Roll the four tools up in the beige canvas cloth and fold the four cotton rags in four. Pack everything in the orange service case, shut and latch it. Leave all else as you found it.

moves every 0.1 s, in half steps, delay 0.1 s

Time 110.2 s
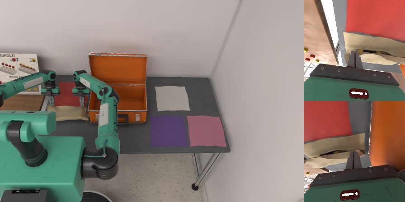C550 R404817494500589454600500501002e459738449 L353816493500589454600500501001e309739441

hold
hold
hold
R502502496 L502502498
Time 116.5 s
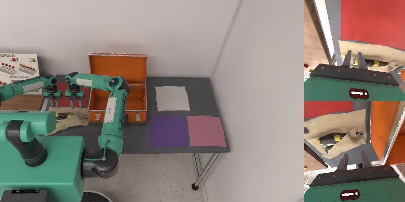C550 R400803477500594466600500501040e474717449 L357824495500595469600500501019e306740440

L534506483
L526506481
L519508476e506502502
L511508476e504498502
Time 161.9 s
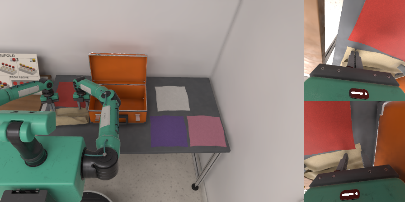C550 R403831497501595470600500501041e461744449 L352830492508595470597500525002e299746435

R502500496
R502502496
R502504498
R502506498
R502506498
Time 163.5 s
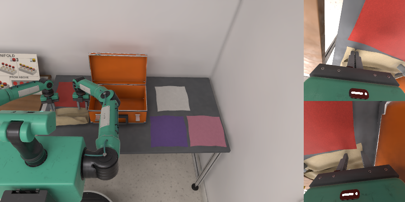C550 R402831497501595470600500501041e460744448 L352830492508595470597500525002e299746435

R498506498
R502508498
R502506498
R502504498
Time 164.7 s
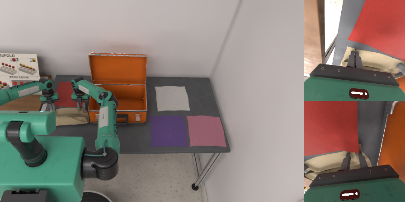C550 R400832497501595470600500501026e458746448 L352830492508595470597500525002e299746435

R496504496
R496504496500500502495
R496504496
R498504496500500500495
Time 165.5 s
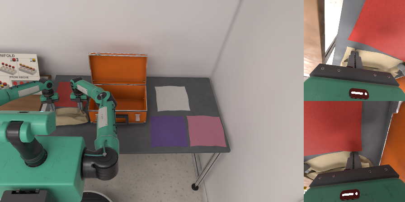C550 R398832497501595470600500501002e456746448 L352830492508595470597500525002e299746435

R496504496500500500500
hold
hold
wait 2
R500500494 L500500496502500500500
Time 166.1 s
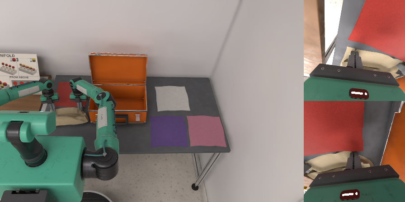C550 R397832497501595470600500501002e455746447 L352830492508595470597500525002e299746435

R502496494502500500500 L502496494504500502500
R502488492506498502500e514480504 L502490492506500502500
R504480490510498502500 L504484490508500502500
R506474488510498500500 L504478490510500502500
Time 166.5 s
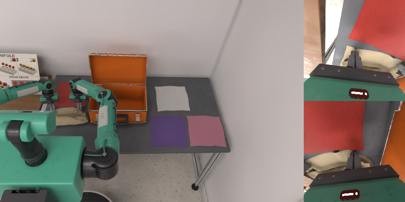C550 R397831496500596473600500503002e457744448 L352829492507596473597500525002e297745435

R504474488510498500500 L502478490510500502500
R504476488510498500500 L502478490510500502500
R504476488510498502500 L504478490510500502500
R504476488510498502500 L504480488510500502500
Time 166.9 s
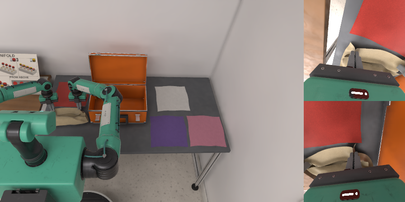C550 R398826494501598480600500504002e464736449 L353825490505598481597500525002e293741433

R506476486510496500500 L506482484510502504500e488480494
R506478484510496500500 L504482484510502504500e488480494
R506480484512496500500 L506482484512502502500e488486494
R506480484512496500500 L506484484512502502500
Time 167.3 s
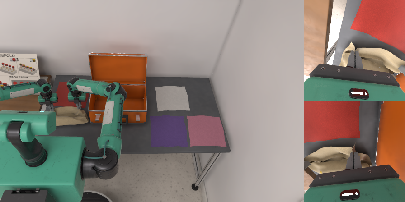C550 R399821491500599488600500507002e470730450 L353821487503599489597500524002e289737431

R508480482512496502500 L504484484510502502500
R508482484510498502500 L504484484510502502500
R508482486510498500500 L506486486510502502500
R504486488508498500500 L504490490506502502500
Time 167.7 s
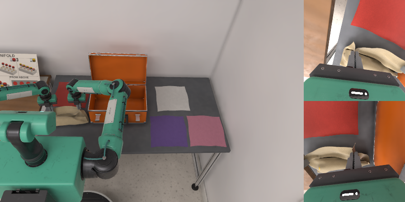C550 R400817488500600497600501509002e475723449 L354818484501600497597500522002e286734429

R502492490504498500500 L502492492504502502500
hold
R502496498
hold
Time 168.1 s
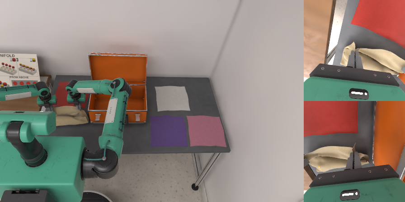C550 R400816487500600500599500510002e476720449 L354817483500600500598500522002e284733428

hold
R502498496502500500500
R504498496504500500500 L502496496502500500500
R504494494506500500500 L502494492506500502500
R506490488510498502500 L500492488510502502500
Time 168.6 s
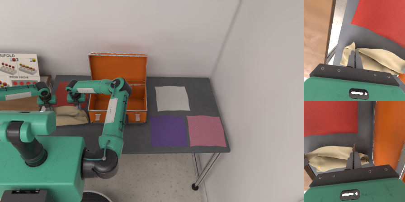C550 R401816487500600501599500510002e477720449 L354817483500600500598500522002e284733428

R508486484514496502500 L500490486514502502500
R508484482516496502500 L500486484516502504500
R506484482518498502500 L500484482518502504500
R508484482518498502500e506468494 L500486480518502504500
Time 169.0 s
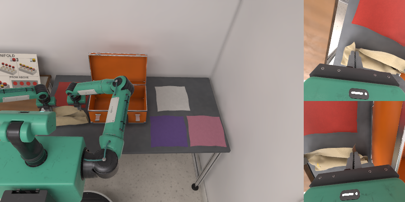C550 R402813484498599511599500512002e480715448 L354815480498599510598500520002e281731426

R508484480516496502500 L500488480516502504500
R508484482516496502500 L500488480516502502500e490490492
R508488480516498502500 L500490480518502502500
R507492478518498502500 L502492480518500504500
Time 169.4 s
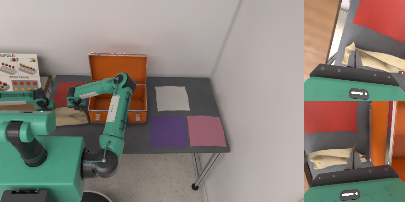C550 R403810481496597524599500515002e482707446 L354813476495597523598500519002e278729423

R507496478518498502500 L503498478516500504500
R507498478516498502500 L503500478516500504500
R507500476516498502500 L503500478516500502500
R509500476518498502500e498494498 L503500478516500502500
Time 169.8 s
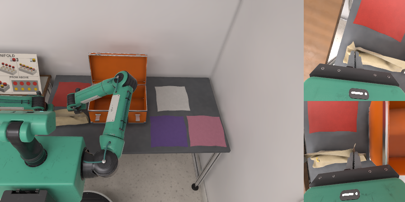C550 R404809476494593536599500516002e483704445 L354812472493593536598501518002e276729421

R507498476518498502500e496498500 L503500478514500504500e500504500
R507500476516498502500e498506502 L503500478514500504500e502504502
R507502478514498502500e500508502 L502500480516500504500e500508500
R507506478514498502500e498516504 L502504480516500502500
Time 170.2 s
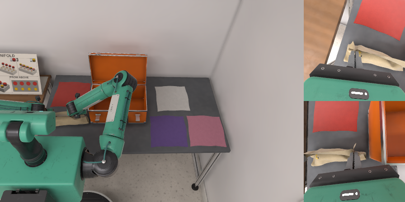C550 R405810471491587548598500518002e483703445 L355812468491588546598500518002e275731421

R505508478514500502500e498518506 L503506478514500502500
R504512480512500502500 L502508480512500504500
R504514480512500502500 L502510482512500504500
R504514480512500502500 L502512480512500502500
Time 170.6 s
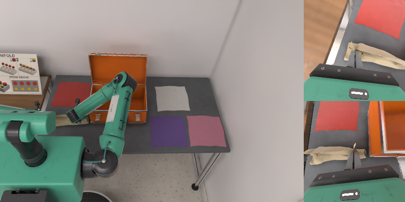C550 R406812467489582557598500519002e483707446 L355814464489582556598500518002e276734421

R504514480510500502500 L502512480512500502500
R504512482510502500500 L502510482512500502500
R504512484510502500500 L502508484510500502500
R502508486508500502500 L502506486506500502500
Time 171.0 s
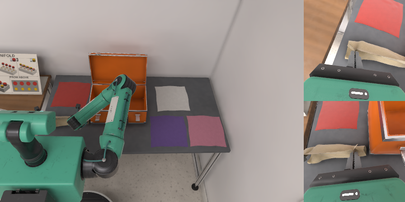C550 R406815464488577563598500519002e481713447 L355817460488577563598500518002e276739421

R504504490 L502502492504498500500
R504502494502500500500 L502500496
hold
hold
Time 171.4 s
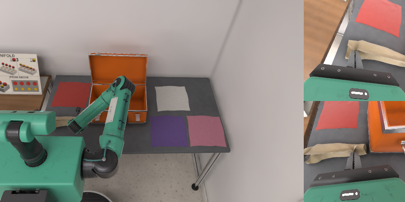C550 R406817462487574566598500519002e480716448 L356818459488574566598500519002e277741421

hold
R504498496 L502500496
R504502494 L502502494
R504506492 L500504490
R504508490 L500506488
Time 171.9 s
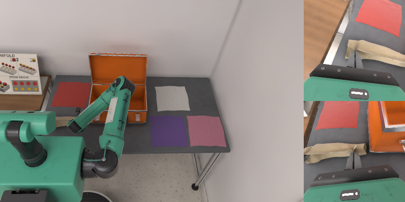C550 R406817461487574566598500519002e480716448 L356819458488574566598500519002e277741421

R504508488 L500508488
R504510488 L500510488e506504504
R504510488 L500510488500500502500
R504512490 L500510490
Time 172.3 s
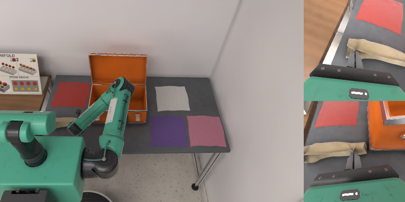C550 R407819460487574566598500519002e480718448 L356821456488574566598500518002e277743421

R504512492 L500512492
R504514494 L500514492
R504514496 L500514494
R502512496 L498512496
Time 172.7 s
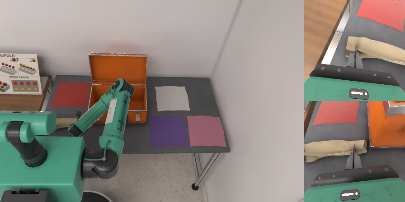C550 R407822458487574566598500519002e479721449 L356824454488574566598500518002e278745422

R502508496 L498508496
R502506496 L500504496
hold
hold
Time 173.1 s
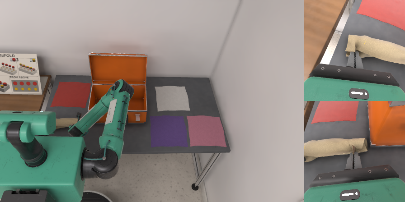C550 R407825458487574566598500519002e479723449 L356826454488574566598500518002e278746422

hold
L500498498500500500522
hold
L500498498
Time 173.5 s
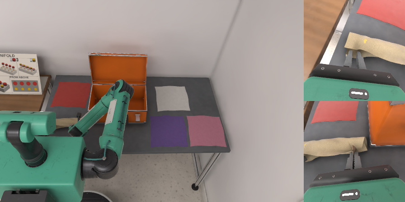C550 R407825458487574566598500519002e479723449 L356826454488574566598500518023e278746421

R502498498
hold
hold
hold
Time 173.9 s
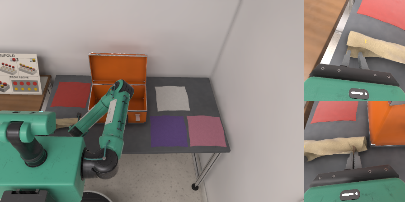C550 R407825458487574566598500519002e479723449 L355826454488575566598500518024e278746421

hold
L502496494
L502492492
L502486488
L502484486
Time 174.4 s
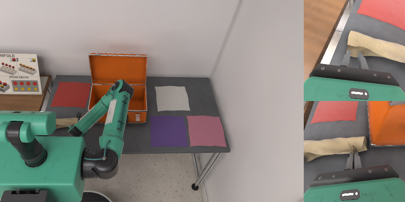C550 R407825458487574566598500519002e479723449 L356825453488575566598500518024e278746421

L502486488e502492502
L502490490e502490504
Le502496502
hold
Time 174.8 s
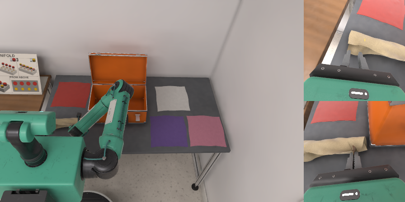C550 R407825458487574566598500519002e479723449 L356823451488574566598500518024e278745421

hold
hold
R502498498500500500522
hold
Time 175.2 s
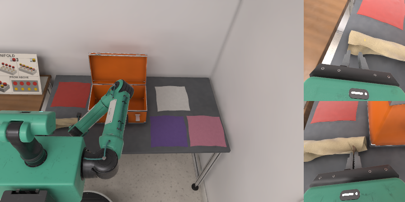C550 R407825458487574566598500519003e479723449 L356823451488574566598500518024e278745421

hold
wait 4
R502496496 L502494498500500500503
R502494494 L502488496496502502509
R500490490 L502480494492506504500
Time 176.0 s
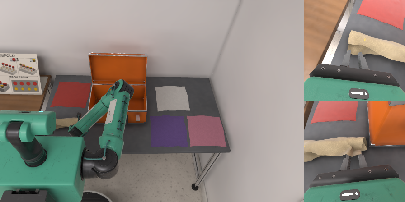C550 R407824458487574566598500519024e479723449 L356823451488575565598500518027e278745421

R500484488500500500503 L502474492490508504508
R502478486496500500500 L502472492486512504500
R502474486494500500507e502472496 L504474496486518506506
R500470488490500498500 L508478502486524508500
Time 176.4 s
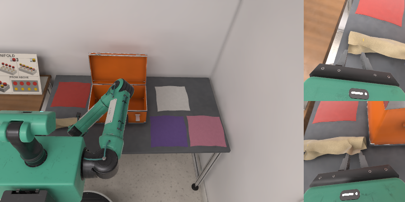C550 R407821455487575565598500519027e479721449 L356818450489579560599504512041e276739420

R500466494484500498507 L510482506486528508506e498456500
R502466498478500495500 L512486508486530508500
R502466502474500493505 L514488508486532508506
R500466508470500493500 L512490508486534508500
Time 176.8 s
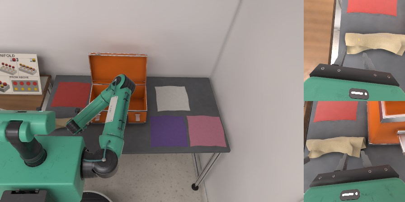C550 R407815454489582556598500519041e481711447 L357814451496585552599511490053e275730420

R500464510468500495505 L510488508488534508505
R498464512468500495500 L510488508488532508500
R498466514466500493504 L512488508486532508506e512460506
R498464514464500493500 L512488508486532508500
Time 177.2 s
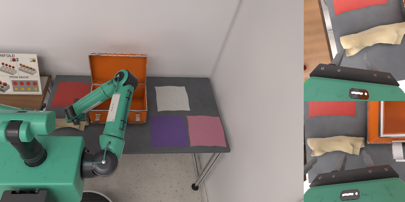C550 R407807457493593535598500519051e484699444 L359812453503590544592514464064e274723419

R500466512466500493504 L512488508488532508506
R500468510470500495500 L512488508488532508500
R500474506474500495500 L510488508486534510506
R502480504482500496500e498510504 L510488508486534510500
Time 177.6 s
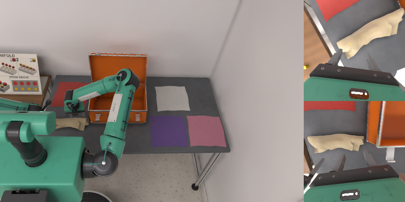C550 R406800460498599511598500519059e487698443 L362810456507594533580515441076e277716421

R502488500488500498500e496504502 L510488506488532508506
R500494498 L508488506488532508500
L508488508486534508505
L510488508486534508500e528482517
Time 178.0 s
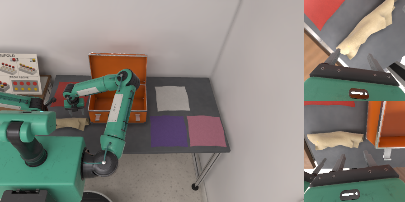C550 R406797461500600500598500519059e486698443 L363808458507598521561512422088e281710423

L508488506488534510506
L508488508488532510500
L508488508488532508504
L506488506488530506500
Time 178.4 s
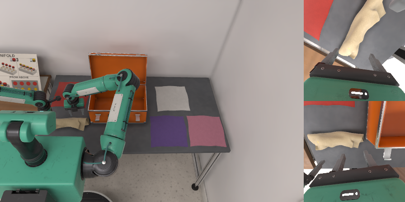C550 R406797461500600501598500519059e486698443 L365805460504600509538507408099e286707426

L506490504490524506500
L504494502494516506500
L504496502496510504500
L502496500
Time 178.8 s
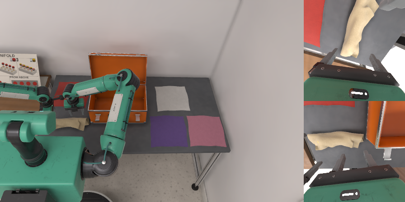C550 R406797461500600501598500519059e486698443 L366804462500600501521501402103e289707428

L500498498500502500500
L500498498
hold
hold
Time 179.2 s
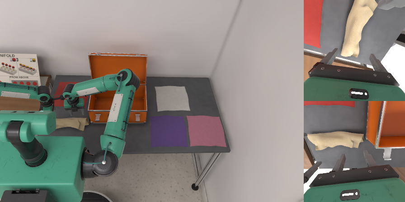C550 R406797461500600501598500519059e486698443 L366803462500600500518500402103e290707429

hold
hold
R502500498
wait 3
R500500498500504500500 L500500498
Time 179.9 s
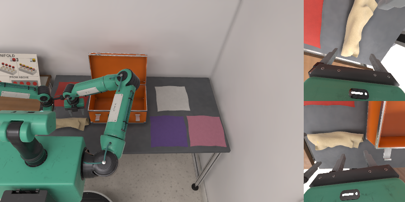C550 R406797461500600501598500519059e486698443 L366803462500600500518500402103e290707429

R500500500498508502505 L500506498
R498502500498516504500 L500512500500502500500
R498504500498524504504 L500518502500504500500
R496506498496530504500 L498524502500506500500e508512508
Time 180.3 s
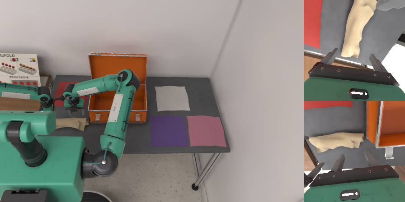C550 R405798461498600499600502510068e487699443 L366806462500600500517500401103e290708429

R494506500494534504505 L496528502502506500500
R494508500494534506500 L496526502502506500500
R494508500496534506504 L498522502500504500500
R496508502496536506500 L500514500500504500500
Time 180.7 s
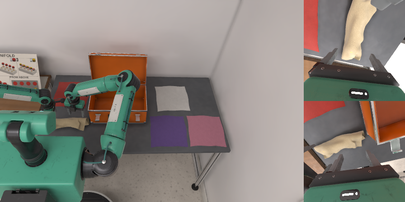C550 R404800462494600496599505484077e487701444 L365812463500600500513500401103e290711430

R494506502494536506504 L500506500
R494506500494534506500e498506502
R494508500496534506505 L500500498
R494506500496534506500
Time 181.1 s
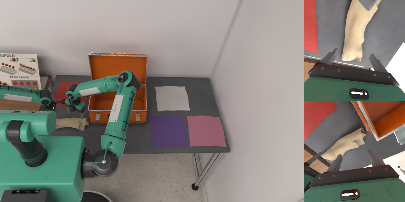C550 R402802463489599494590508458086e487702444 L365813464500600500511500401103e291712430

R494506500494536506504
R496508502494536506500
R496508502496534506504
R494506502496534506500
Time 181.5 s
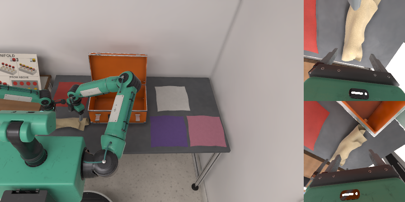C550 R401804463483598494575509434094e488703444 L365814464500600500511500401103e291713430

R494506502494534506505
R494506502494536506500e492502502
R494506502496536504503
R494508502496534504500
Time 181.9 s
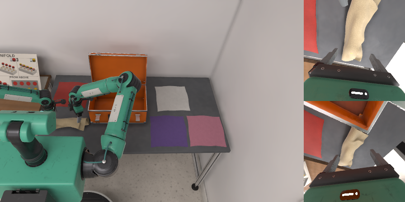C550 R399806464478597495554508416102e488703444 L365814464500600500511500401103e291713430

R494512502494534506500
R494516504492534508500
R494520506492534506500
R494520506492530506500 L502498498
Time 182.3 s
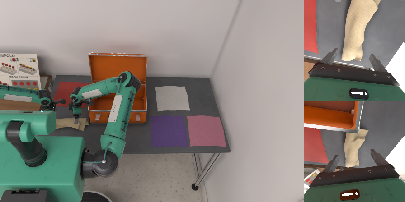C550 R398809465473596497529505405102e487704445 L365814463500600500511500401103e291713430

R492518504494524506500
R496514502496516504500
R498508500496510502500
hold
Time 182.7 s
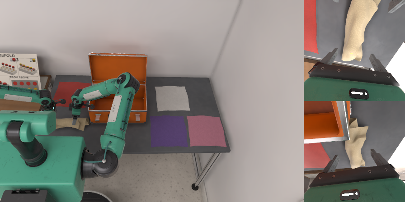C550 R396813467469595497513501401102e486707445 L365813463500600500511500401103e291713430

R502500498
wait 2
R500504498 L500504498
R500512498 L500512498
R498524498 L502524498
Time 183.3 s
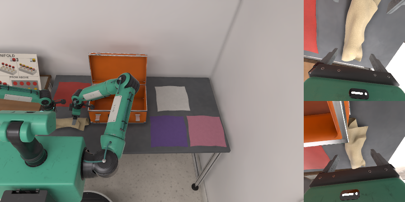C550 R396814467469595496512500401102e486708446 L365814463500600500511500401103e291713431

R498534498 L502534498e504534508
R496544496 L500542498e498550506
R494548496 L500546498
R496546496e498552508 L500546498
